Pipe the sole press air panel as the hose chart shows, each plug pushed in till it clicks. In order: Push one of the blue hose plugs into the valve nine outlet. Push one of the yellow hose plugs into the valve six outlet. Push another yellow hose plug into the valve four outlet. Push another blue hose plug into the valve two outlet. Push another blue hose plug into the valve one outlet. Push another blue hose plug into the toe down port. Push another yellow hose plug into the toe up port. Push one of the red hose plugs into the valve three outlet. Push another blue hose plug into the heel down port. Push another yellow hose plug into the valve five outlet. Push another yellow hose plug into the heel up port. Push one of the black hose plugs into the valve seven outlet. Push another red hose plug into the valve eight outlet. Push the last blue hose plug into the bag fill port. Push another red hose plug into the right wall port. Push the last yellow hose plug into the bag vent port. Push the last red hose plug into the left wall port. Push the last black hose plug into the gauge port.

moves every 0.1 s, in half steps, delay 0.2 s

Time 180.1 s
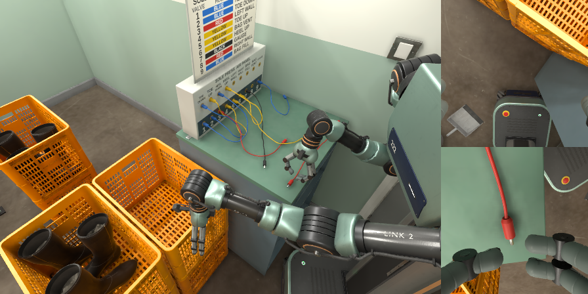C546 R566693393480596479570499429018t500482629i512517631m488517631e649667391 L481693341500600500517500598126t500575645i512426647m488426647e554640312

R498524501
R497548505
R499552504
R501540502
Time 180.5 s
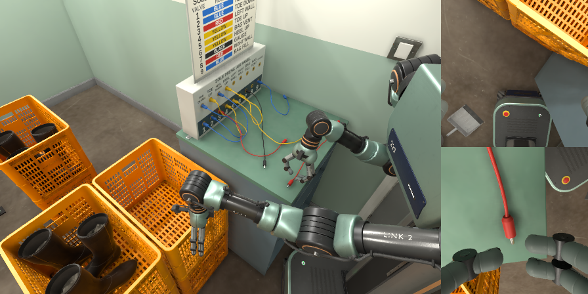C546 R565694393480596479570499429018t500482629i512517631m488517631e649667391 L480693341500600500517500598126t500575645i512426647m488426647e554640312

R501526498
R501518498
hold
R502502499
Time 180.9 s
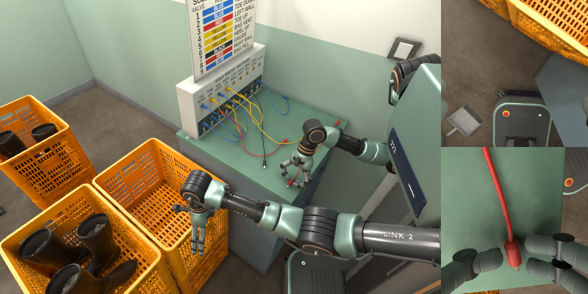C546 R564703393480596479570499429018t500482629i512517631m488517631e652667392 L480693341500600500517500598126t500575645i512426647m488426647e554640312

hold
hold
Rt500505500i500497501m500496500
Ri500496501m500495500 L502498499
Rt500505500i500496501m500495500
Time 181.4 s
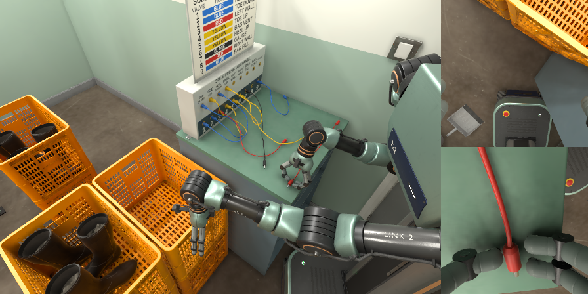C546 R564704393480596479570499429018t500482629i512516630m488517631e652666392 L480693341500600500517500598126t500575645i512426647m488426647e554640312

Rt500504500i500496501m500495500
R500498500t500498500i500496501m500499500
Rt500498500i500501501
Rt500506496i500496498m500494496
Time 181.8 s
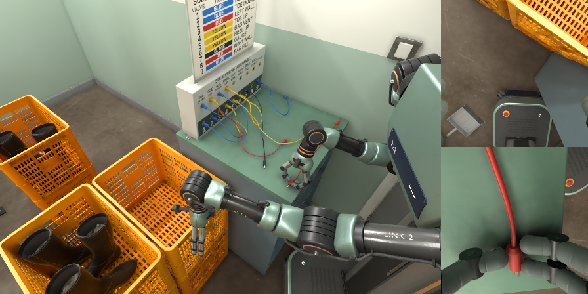C546 R564704393480596479570499429009t500487630i512512630m488513631e652666392 L480693341500600500517500598126t500575645i512426647m488426647e554640312

R502500499t500515491i500491494m500488493
Rt500519487i500486491m500484490
hold
Rt500516490i500487493m500485492
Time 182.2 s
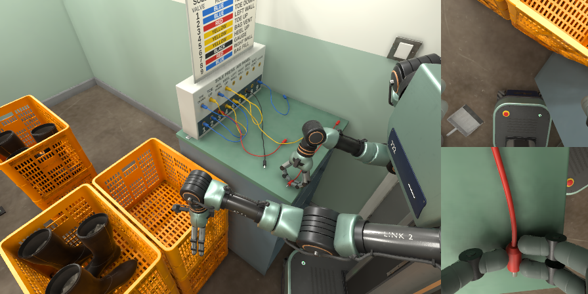C546 R564704393480596479570499429008t500487629i512511630m488512630e652666392 L480693341500600500517500598126t500575645i512426647m488426647e554640312

Rt500513492i500489495m500487494
Ri500489494
Rt500515489i500488492m500486492
R502498499t500517488i500487491m500485491
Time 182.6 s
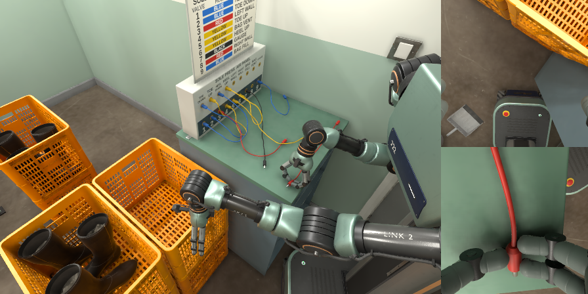C546 R564704393480596479570499429007t500487629i512511630m488512631e652666392 L480693341500600500517500598126t500575645i512426647m488426647e554640312

R502488501t500519486i500485490m500483489
R502476501t500517488i500486491m500484491
R500472500498500501500t500514491i500489493m500487493
R492476494t500513491i500490493m500488493
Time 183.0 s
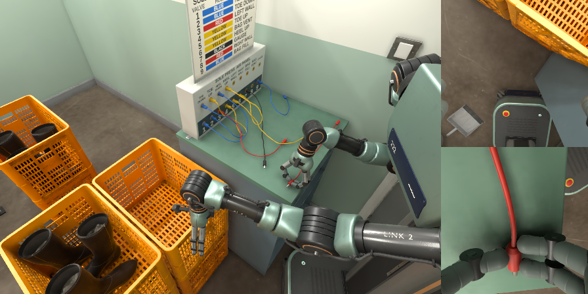C546 R564704394480596479570499429007t500487630i512510630m488512631e652666393 L480693341500600500517500598126t500575645i512426647m488426647e554640312

R462468478490500503500
R429456458482502503500
R406452450478508504500
R398454450476514505500
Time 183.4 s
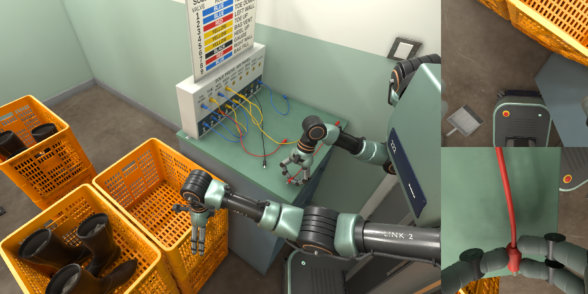C546 R561698392479595476570497429007t500487630i512510630m488511631e648668392 L480693341500600500517500598126t500575645i512426647m488426647e554640312

R395454454474516503500
R397454459471518502500t500514490i500489493m500487492
R393452469470520503500t500514491m500487493
R392450479467522501500t500515490m500486492
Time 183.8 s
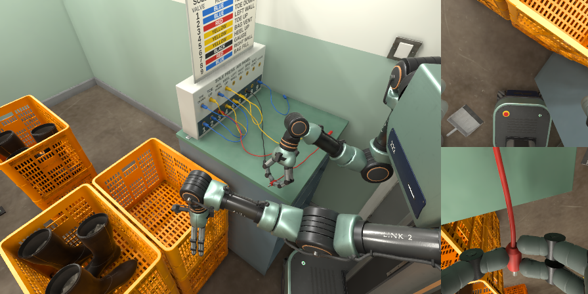C546 R541689382475589463565487425007t500487630i512510630m488511631e626669386 L480693341500600500517500598126t500575645i512426647m488426647e554640312

R393446496466526499500t500517488i500487491m500485491
R395444512467528495500t500519486i500485490m500483489
R409442537471530492500
R426442559476532488500
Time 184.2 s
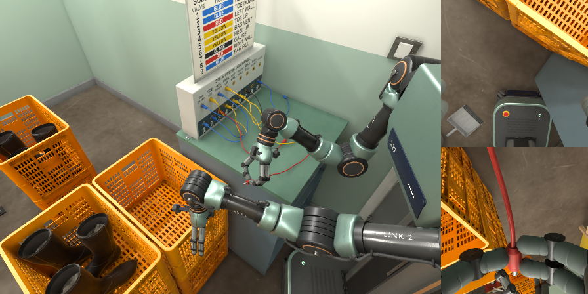C546 R518679377468579448553469421007t500487630i512510630m488511631e607667393 L480693341500600500517500598126t500575645i512426647m488426647e555640312

R449446582483532486500
R472450596489530484500t500516489i500488492m500486491
R497456603497530484500t500513491i500490493m500488493
R518464603503528482500
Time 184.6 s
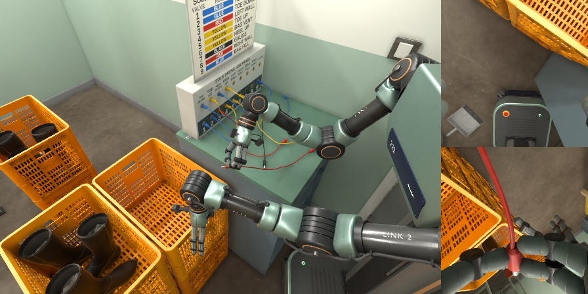C546 R502667388463573443532452418007t500487630i512510630m488512631e594661409 L480693341500600500517500598126t500575645i512426647m488426647e555640312

R535472600508524483500
R544474600510522485500
R551480598512520484500
R555484596514520485500
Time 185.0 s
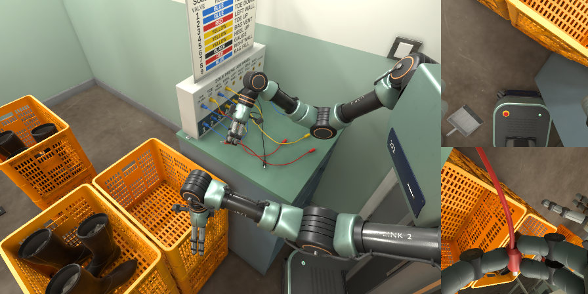C546 R504660409461578451509450414007t500487630i512510630m488511631e595655429 L480693341500600500517500598126t500575645i512426647m488426647e555640312

R560488597515520487500
R560490599517518487500
R561494597515518487500
R563496596518518489500
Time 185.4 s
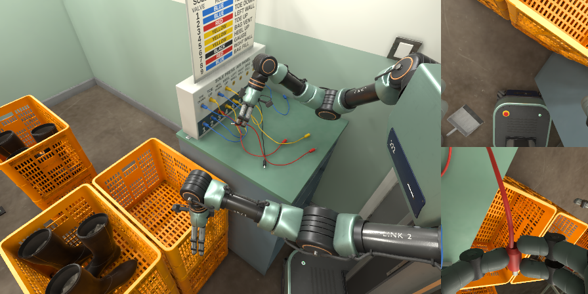C546 R515657430463586464491458410007t500487630i512510630m488511631e605647447 L480693341500600500517500598126t500575645i512426647m488426647e555640312

R559498602518516489500
R552500608518516489500
R544506616518516491500
R538508618518516491500
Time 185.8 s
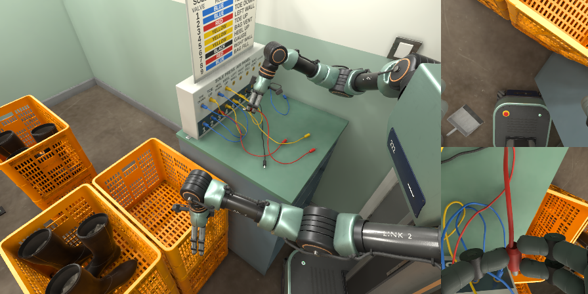C546 R527657451467592479477470407007t500487630i512510630m488512631e620633463 L480693341500600500517500598126t500575645i512426647m488426647e555640312

R532512626521516492500
R529514627521518492500
R531520628519518492500t500515489i500488492m500486491
R534522623519516492500t500517488i500487491m500485491
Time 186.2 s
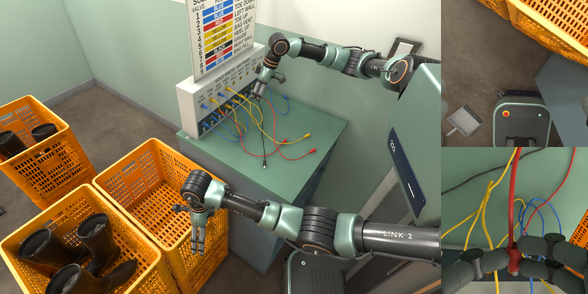C546 R534659477472596494465484408007t500487630i512510630m488512631e629619471 L480693341500600500517500598126t500575645i512426647m488426647e555640312

R535530619519516494500t500518486i500485490m500483489
R535534615517516495500
R534546609517516495500
R533556605516516497500
